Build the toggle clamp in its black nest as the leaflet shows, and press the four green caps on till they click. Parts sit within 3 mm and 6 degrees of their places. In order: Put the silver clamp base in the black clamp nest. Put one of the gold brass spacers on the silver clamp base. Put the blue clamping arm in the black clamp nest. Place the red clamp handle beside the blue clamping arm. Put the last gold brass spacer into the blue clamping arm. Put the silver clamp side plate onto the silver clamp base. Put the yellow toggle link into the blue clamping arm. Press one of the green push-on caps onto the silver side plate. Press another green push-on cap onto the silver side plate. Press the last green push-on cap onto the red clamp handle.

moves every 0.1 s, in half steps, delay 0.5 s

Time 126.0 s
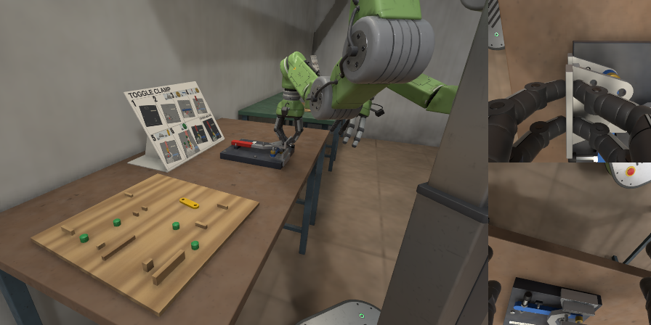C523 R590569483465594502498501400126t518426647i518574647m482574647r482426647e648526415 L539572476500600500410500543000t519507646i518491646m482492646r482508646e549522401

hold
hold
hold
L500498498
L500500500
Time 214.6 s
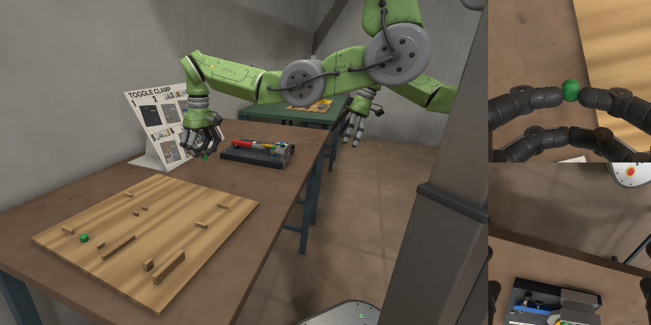C523 R590569483465594502498501400126t518426647i518574647m482574647r482426647e648526415 L467572439500600500431500428010t519513631i518487631m482494630r482506630e532514398

L567500559502514498500
L567500559502514498500
L567500559500514498500
L567498559500514500500
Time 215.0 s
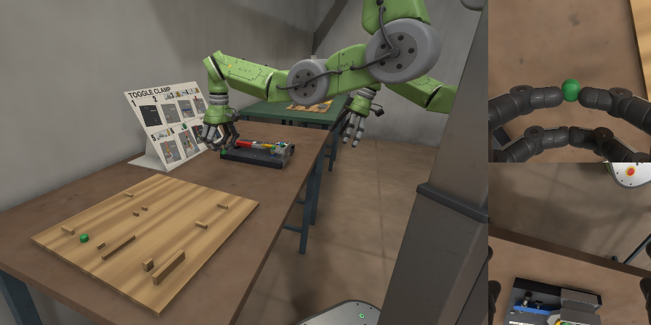C523 R590569483465594502498501400126t518426647i518574647m482574647r482426647e648526415 L480572453500600500424500435010t519513631i518487631m482494630r482506630e536513399

L565496559502514500500
L565496557502512498500
L564498555502512498500
L562500551502512500500
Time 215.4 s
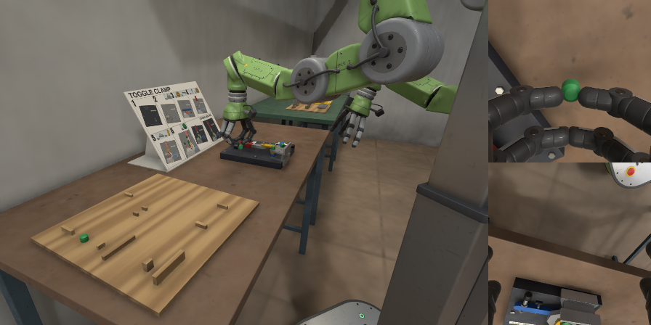C523 R590569483465594502498501400126t518426647i518574647m482574647r482426647e648526415 L495572466500600500417500444010t519513631i518487631m482494630r482506630e539513402

L556502545502512500500
L550500538500512498500
L543500532500510498500
L539504530502508498500
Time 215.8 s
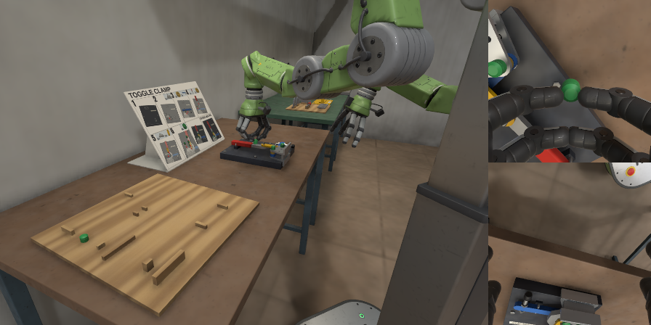C523 R590569483465594502498501400126t518426647i518574647m482574647r482426647e648526415 L508572478500600500412500452010t519513631i518487631m482494630r482506630e541512407

L535506526502506500500
L531508519500506500500
L523510513
L514514507502502500500
